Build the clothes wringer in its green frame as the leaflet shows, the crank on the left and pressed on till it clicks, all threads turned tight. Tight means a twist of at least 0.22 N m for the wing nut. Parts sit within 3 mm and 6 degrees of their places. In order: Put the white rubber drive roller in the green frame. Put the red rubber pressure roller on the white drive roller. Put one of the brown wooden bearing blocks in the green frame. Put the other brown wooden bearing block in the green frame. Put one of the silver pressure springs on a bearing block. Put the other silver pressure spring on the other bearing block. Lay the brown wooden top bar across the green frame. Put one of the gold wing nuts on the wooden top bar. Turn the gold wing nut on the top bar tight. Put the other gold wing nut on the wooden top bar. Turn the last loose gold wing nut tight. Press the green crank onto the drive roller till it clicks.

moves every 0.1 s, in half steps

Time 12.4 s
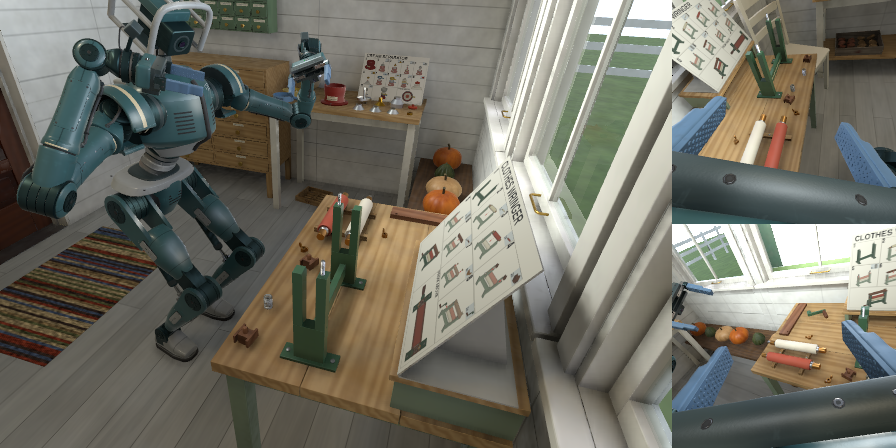C530 R428546482594524524523508403110e354596434 L484564558501543410409538516110e472606640

R500500500500500500460
R509510505496498502460
R524526512491496505460
R543546520484492507460
R562562528477490509464
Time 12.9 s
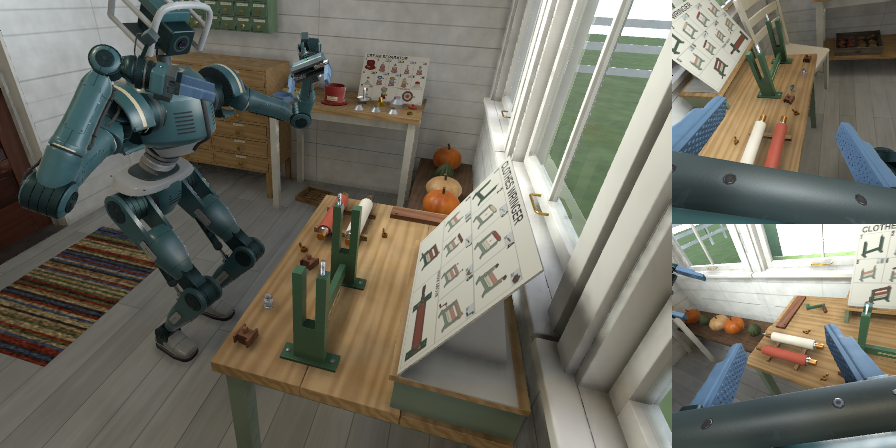C530 R435553484592530525526501404074e355595434 L484564558502543410409538516110e472606640

R573574532471488513500
R576578534469488513500e569508505
R574578533470488511500
R574576533470488511500
R574576533470488514500
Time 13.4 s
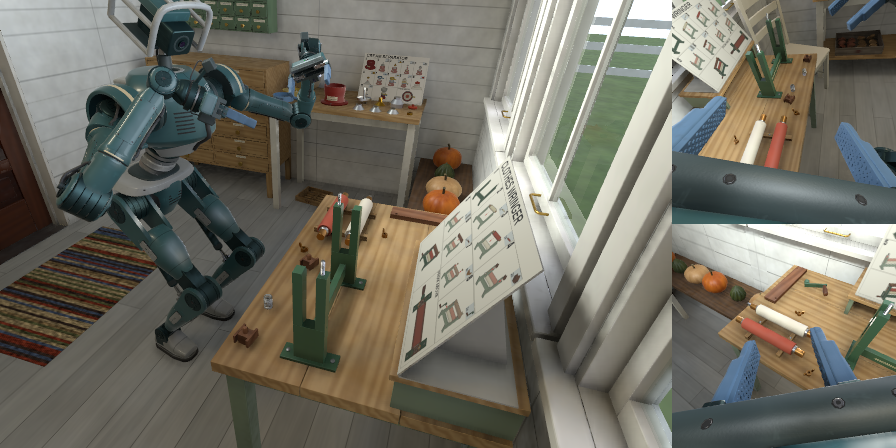C530 R455574493584548524538479410052e372597436 L484564558502543410409538516110e472606640

R576576534470486514500
R577578533470486511500
R577578530470488511500
R575576531470488511500
R577576533470488514500
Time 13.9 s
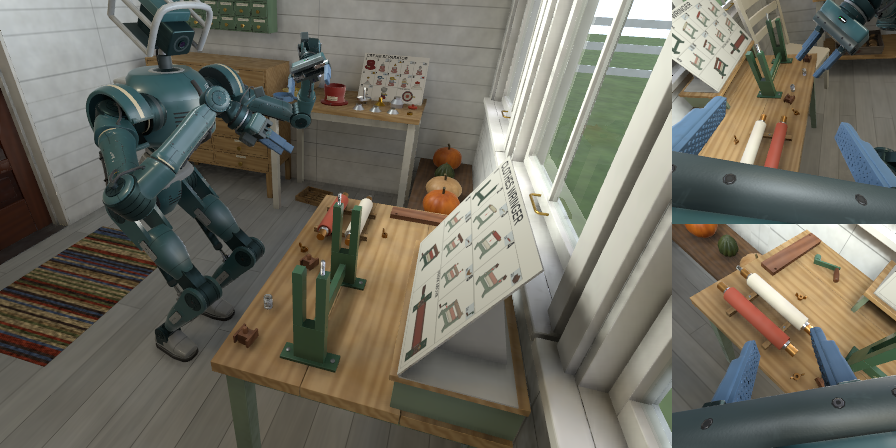C530 R475595501575564519552461424052e391601443 L484564558502543410409538516110e472606641

R578578531470488514500
R577576530470488511500
R577576530470488511500
R577576530470488511500
R575576531471488513500
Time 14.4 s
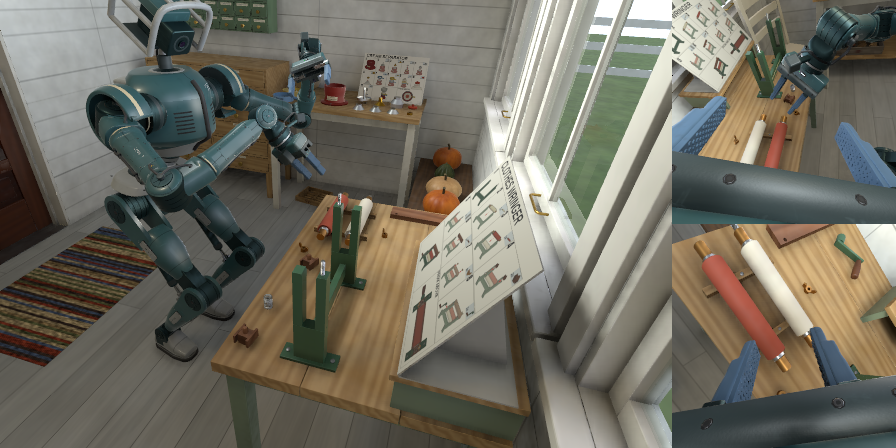C530 R493614508565575509564451441052e408601455 L484564558502543410409538516110e472606641

R577574530471488513500
R578574531469488513500
R578576531469488513500
R575574531470488511500
R572570529473490511500
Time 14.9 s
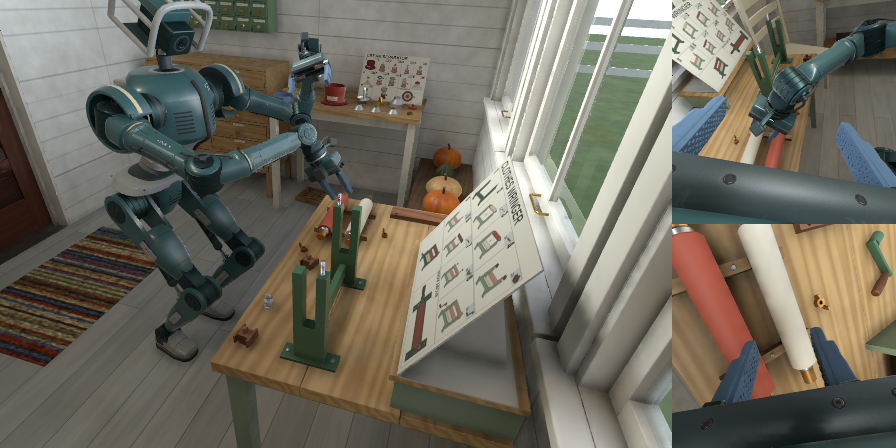C530 R515636517554584492577447466052e424599475 L484564558502543410409538516110e472606641

R560556524478492508500
R543540517485494506500
R524522509490496502500
R510508503496498502500
hold
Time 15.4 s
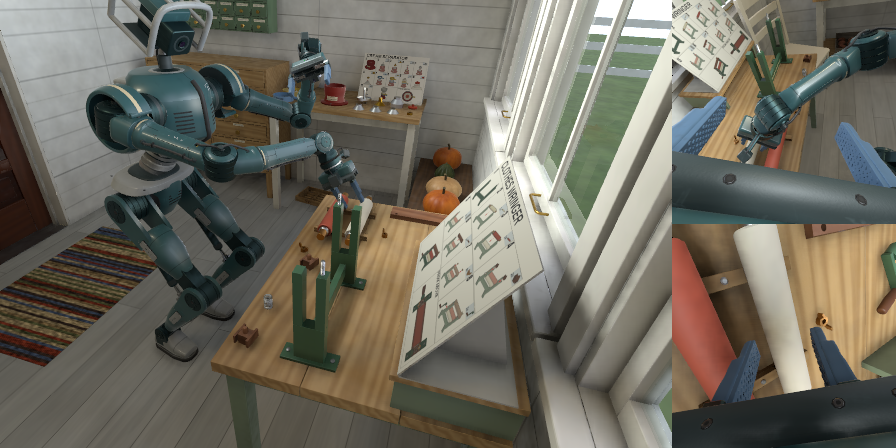C530 R523644520551585485581447475052e430597490 L484564558502543410409538516110e472606641

hold
R502504501
R507516498
R511530496
R516538493
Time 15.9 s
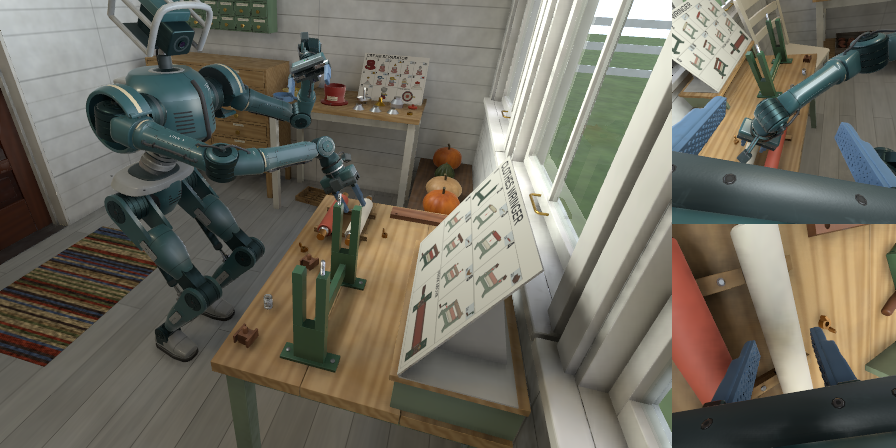C530 R525648519551585485581447475052e431598491 L484564558502543410409538516110e472606641

R519540493
R518536494
R515530497
R514522496
R513518497
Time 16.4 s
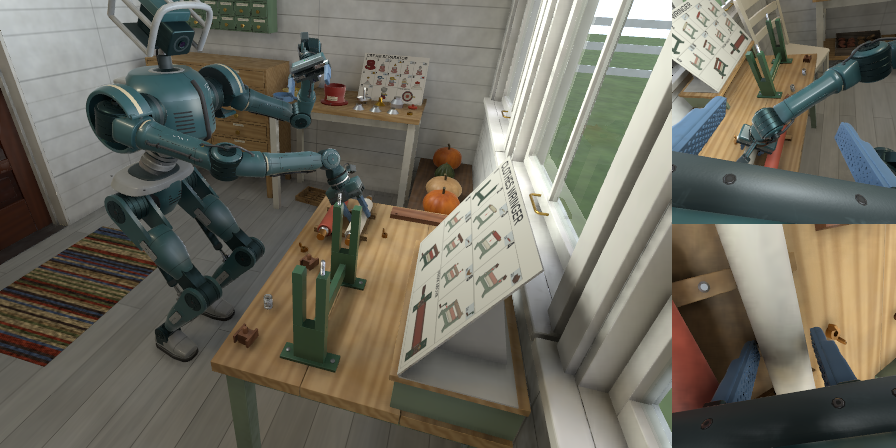C530 R529656517551585485581447475052e431600498 L484564558502543410409538516110e472606641

R508512499
hold
hold
hold
R500500500500500500460
R500500500500500500460
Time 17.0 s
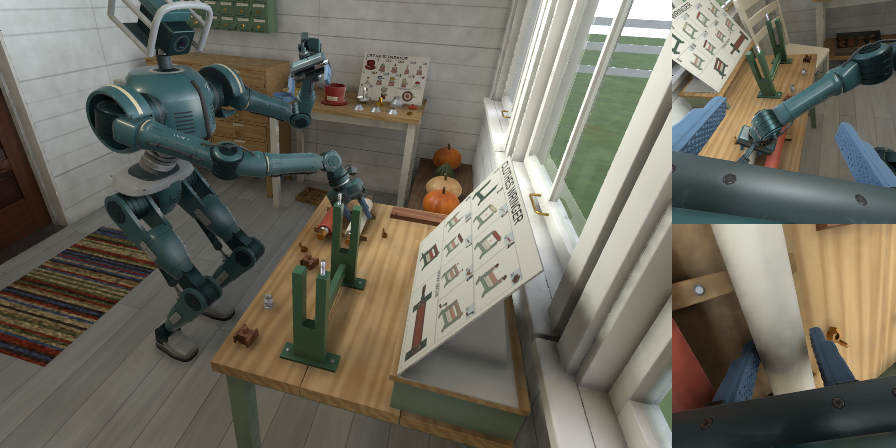C530 R530657517551585485581447475046e432600500 L484564558502543410409538516110e472606641

R500500500500500500460
R500498500500500500460
R500498500500500500490
R500498500500500500490
R500498500500500500490
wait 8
R498474499
